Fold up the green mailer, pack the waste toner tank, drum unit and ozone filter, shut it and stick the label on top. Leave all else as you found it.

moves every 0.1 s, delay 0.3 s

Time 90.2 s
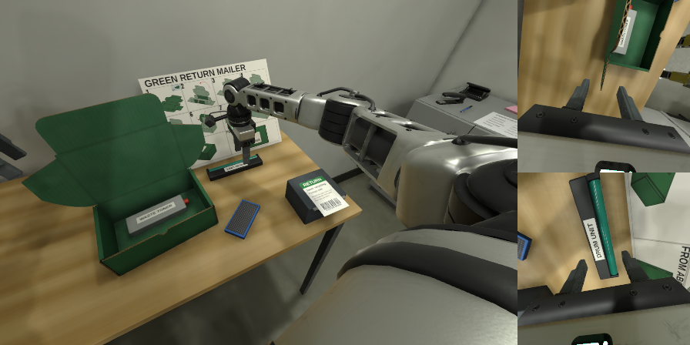C545 R487612381499600499456500590063e543549335 L392563317517598512556500417050e398527242 E464545

R501517498
R501520498
R501519500
R500515500
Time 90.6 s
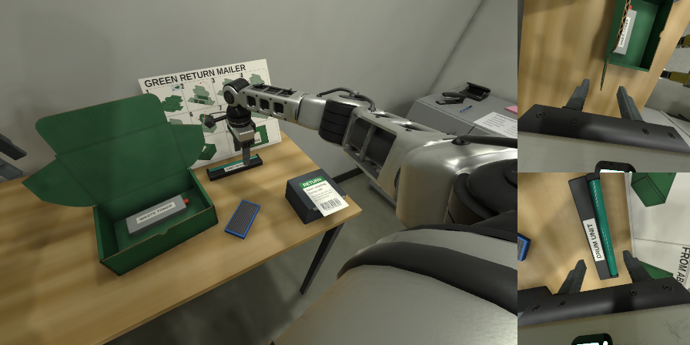C545 R487613381500600500456500590072e542550335 L392563317517598512556500417050e398527242 E464545

R499508500
R499503500
R500501500
hold
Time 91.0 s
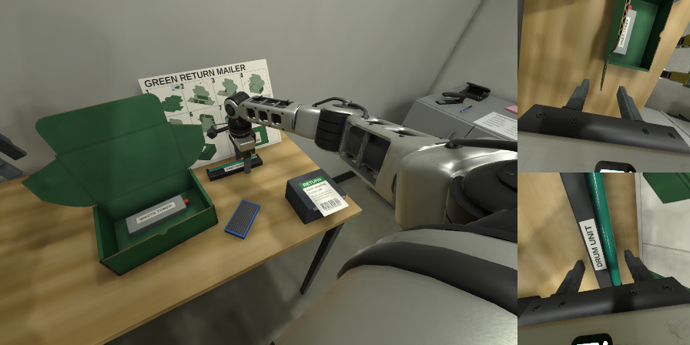C545 R488621380500600500456501590072e541553334 L392563317517598512556500417050e398527242 E464545

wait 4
R500500501
hold
hold
hold
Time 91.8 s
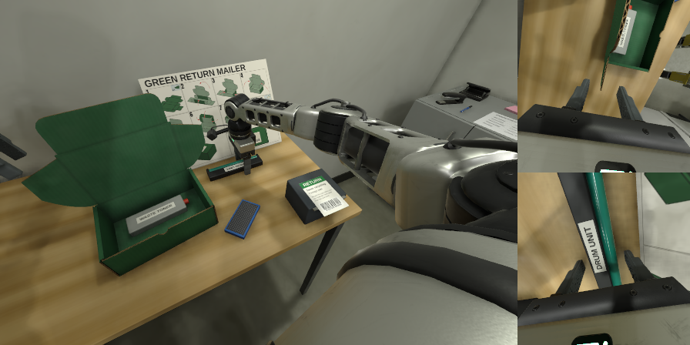C545 R488622381500600500456500590072e541554334 L392563317517598512556500417050e398527242 E464545

R500500500500500500460
R500500500500500500460
R500500500500500500460
R500500500500500500490
R500500500500500500490
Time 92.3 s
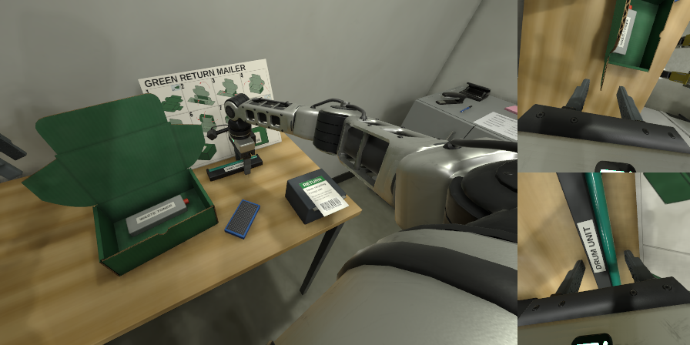C545 R488622381500600500456500590061e540554334 L392563317517598512556500417050e398527242 E464545

R500500500500500500490
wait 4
R500496500
R502490497
R509478486500499501500
R517468473500498501500e545488503
R520465463500498500500
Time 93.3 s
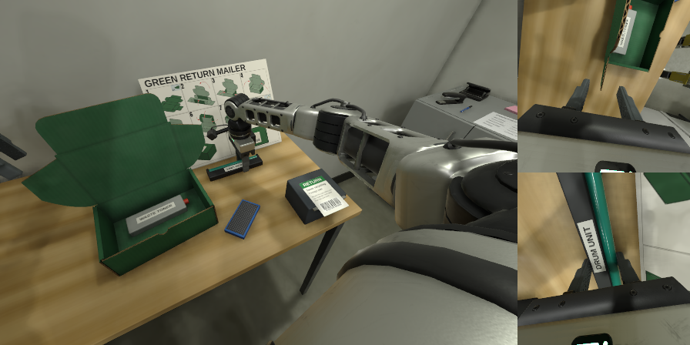C545 R488622381501600500456500590045e540554334 L392563317517598512556500417050e398527242 E464545

R517464455499497500500
R505464452499497500500
R491465452499497499500
R475470455499496499500
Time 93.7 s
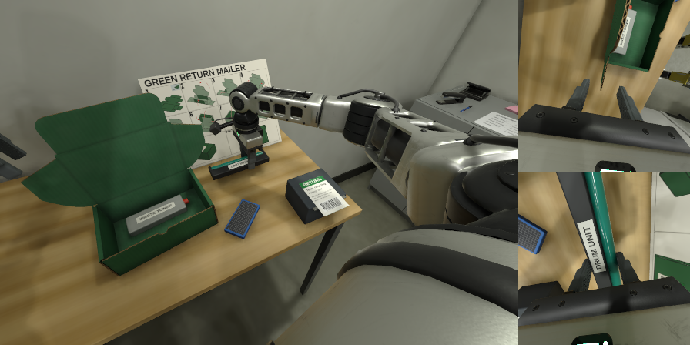C545 R494609370500600501454499589045e557549335 L392563317517598512556500417050e398527242 E464545

R460479459499496500500
R452490463499497500500e457501506
R449499464499498500500
R449505465500498500500
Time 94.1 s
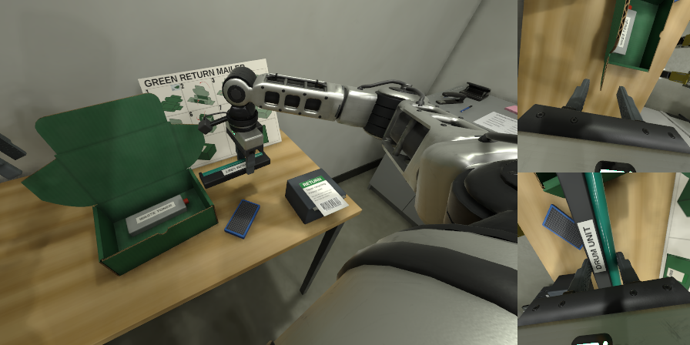C545 R491594350500600501449499586045e561546335 L392563317517598512556500417050e398527242 E464545

R450510465500498501500
R449511467500498501500
R448511470500498501500
R463506480500498501500
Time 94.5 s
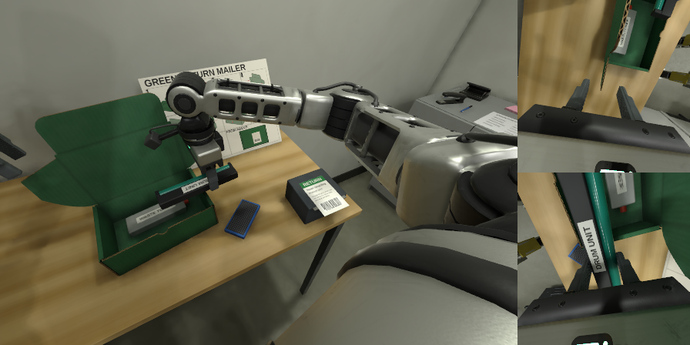C545 R469593333501600500446500584045e540548336 L392563317517598512556500417050e399527242 E464545

R486502492
hold
hold
R500519500
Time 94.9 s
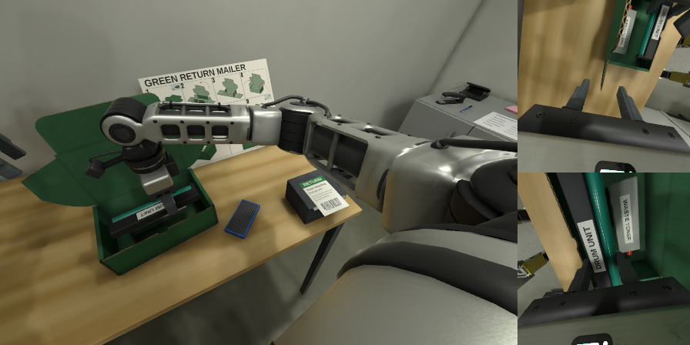C545 R449598321501600500443500583045e520550330 L392563317517598512556500417050e399527242 E464545

R500538500
R501545500e502517494
R501542500e501514494
R501532500
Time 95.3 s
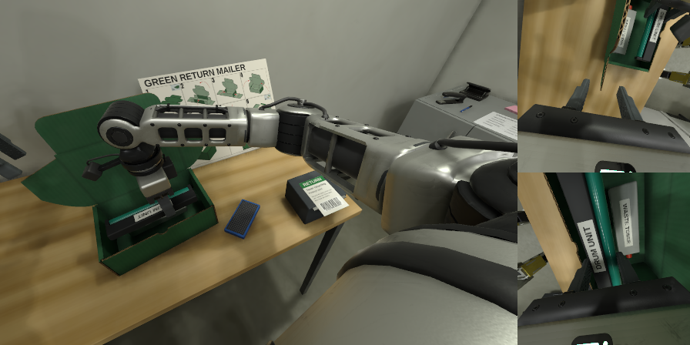C545 R449601321500600500443500582045e520552329 L392563317517598512556500417050e399527242 E464545

R500520500
R500509501
hold
hold
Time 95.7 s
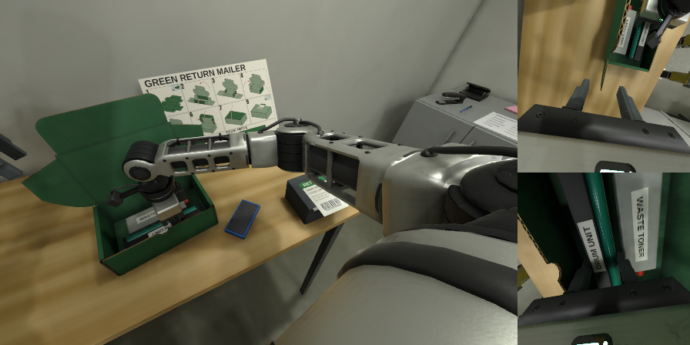C545 R449619320500600500443500582045e521559327 L392563317517598512556500417050e399527242 E464545

R500500500500500500510
R500500500500500500507
hold
hold
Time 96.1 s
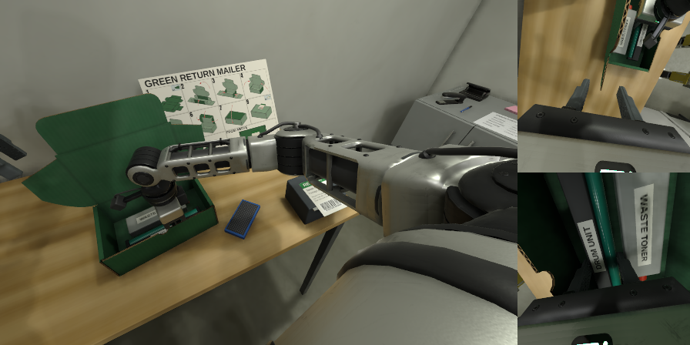C545 R449621321500600500443500582045e521560326 L392563317517598512556500417050e398527242 E464545

R500489500
R500471500
R500456500
R500450500
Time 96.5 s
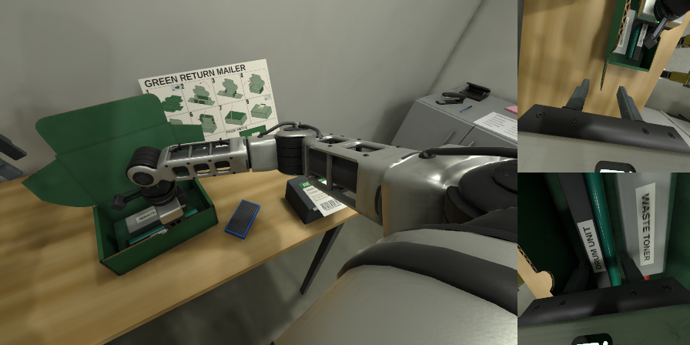C545 R449621321500600500443500582055e521560326 L392563317517598512556500417050e398527242 E464545

R514457502500499500500
R537473507500497500500
R554487513499493499500
R559495516499488499500
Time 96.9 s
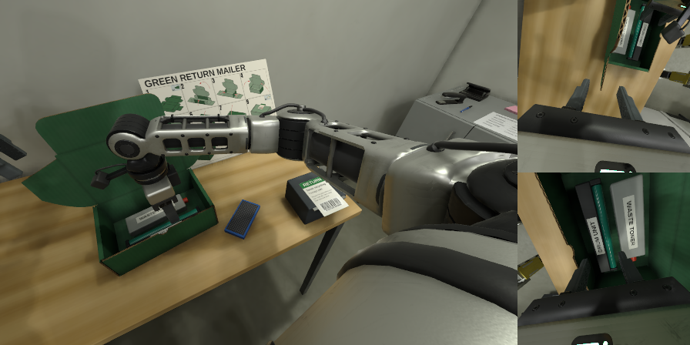C545 R450602321499600500443499582052e521553329 L392563317517598512556500417050e399527242 E464545

R557504516500481499500e559493506
R556514514500475499500
R549527511499473500500
R537541508499474500500
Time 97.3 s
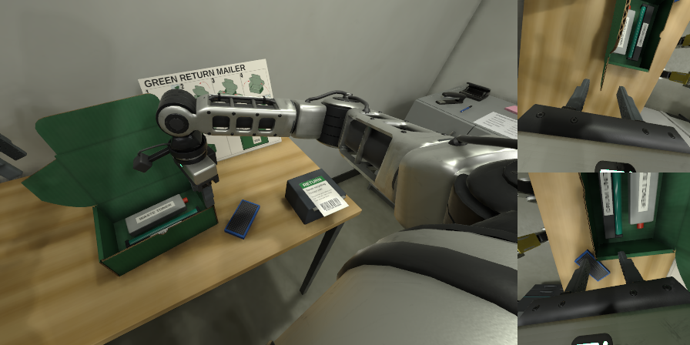C545 R472596327499600500432499573052e540550335 L392563317517598512556500417050e398527242 E464545

R523538505500480499500
R510518502
R502503501500498500500
R500500500
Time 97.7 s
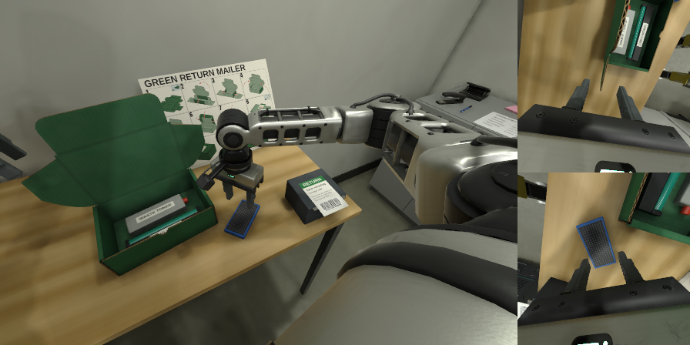C545 R491610331500600500409500542052e562550333 L392563317517598512556500417050e398527242 E464545

hold
R500501499500500500528
R501503498
R501507498
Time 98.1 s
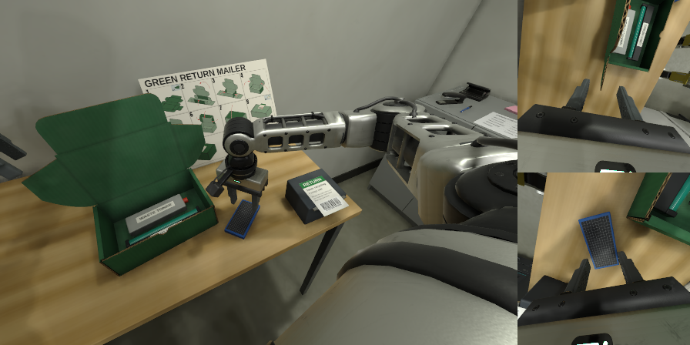C545 R493612332500600500407500537052e565551333 L392563317517598512556500417050e398527242 E464545

R501511499
R500515500
R500519500
R500517500
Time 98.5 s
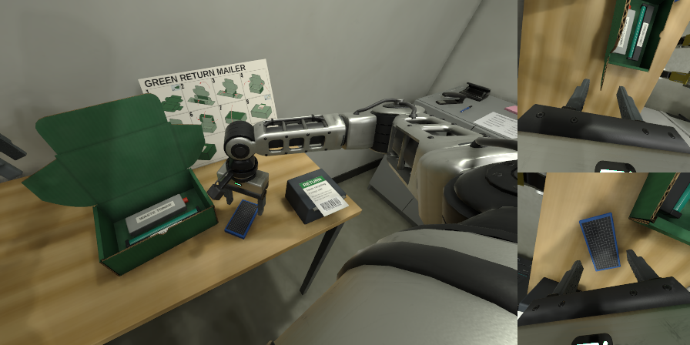C545 R493614331500600500407500537080e565552332 L392563317517598512556500417050e398527242 E464545

R500511501
R500506500
hold
hold
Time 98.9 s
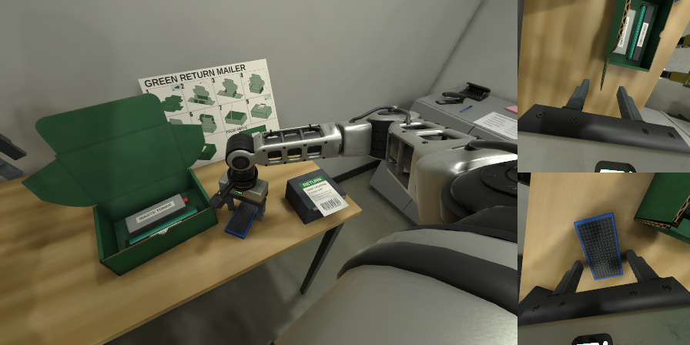C545 R493621331500600500407500537080e564555331 L392563317517598512556500417050e398527242 E464545

hold
R500500500500501500460
R500500500500501500460
R500500500500500500460
R500500500500500500490
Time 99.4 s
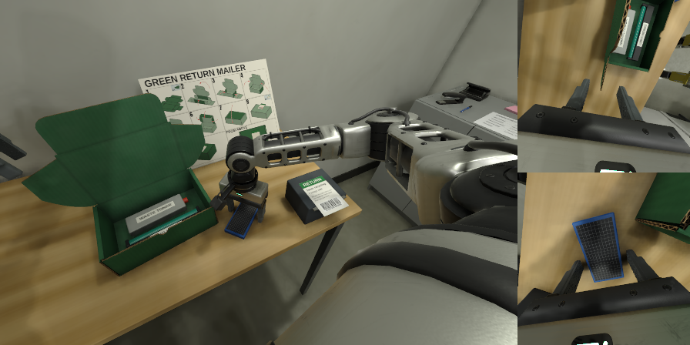C545 R493623331500600500407500537080e564555331 L392563317517598512556500417050e398527242 E464545

R500500500500500500490
R500500500500500500490
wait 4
R500496500
R500488499
R499468492500502500500
R496450485500506500500
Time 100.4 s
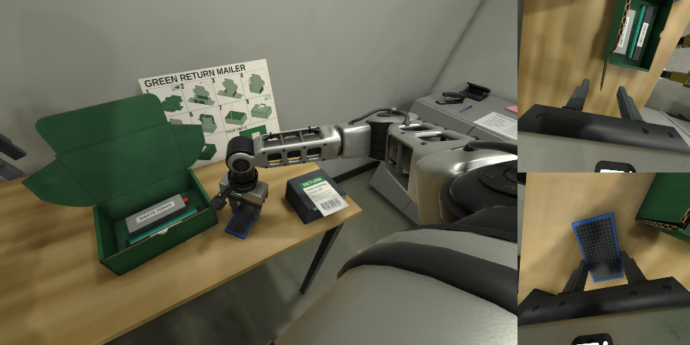C545 R493622331500600500407500538057e564555331 L392563317517598512556500417050e398527242 E464545

R481448483500509499500
R464457486500512499500e459491511
R449470494500514500500e446493509
R441482501500515500500
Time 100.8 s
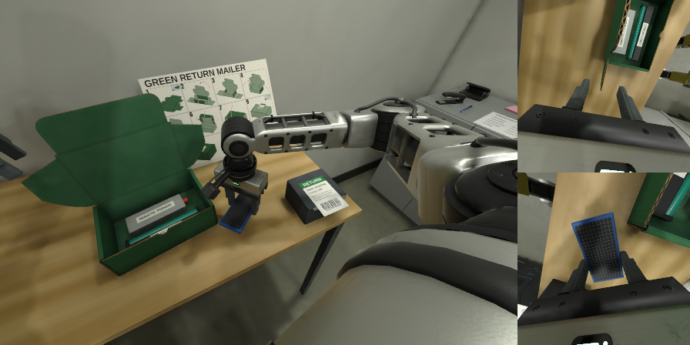C545 R491606327499600500410499544057e565551333 L392563317517598512556500417050e398527242 E464545

R438491504500516500500
R437495506500518501500
R436496505500520501500
R441496503501520501500
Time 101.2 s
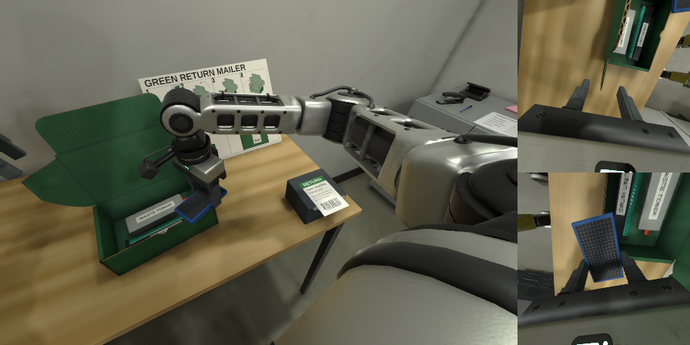C545 R468595325501600500422501562057e542548335 L392563317517598512556500417050e398527242 E464545

R464497502501513501500
R488499501
hold
hold
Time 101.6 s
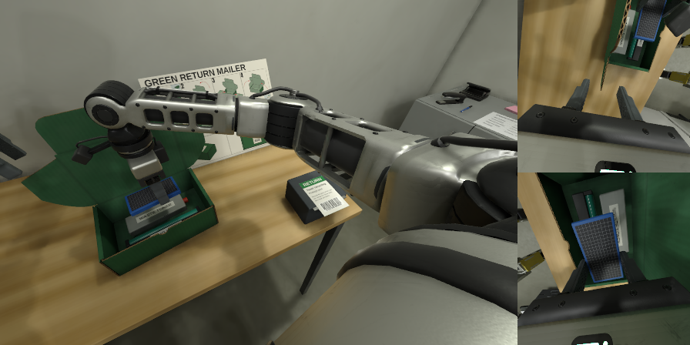C545 R443593326501600499442501581057e516547329 L392563317517598512556500417050e399527242 E464545

hold
hold
R498519502
R497539504
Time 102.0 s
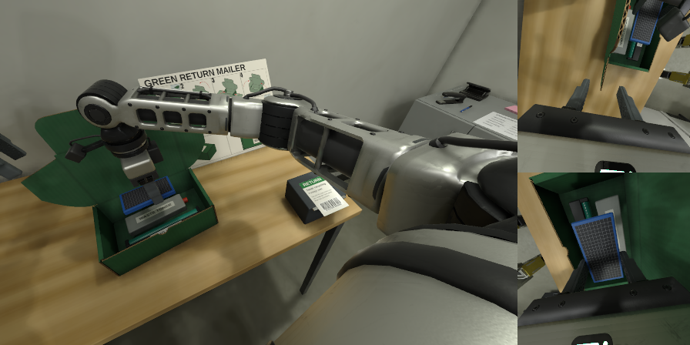C545 R441593326500600500443500582057e513546328 L392563317517598512556500417050e399527242 E464545

R496546505
R497542505
R498532503
R499520502
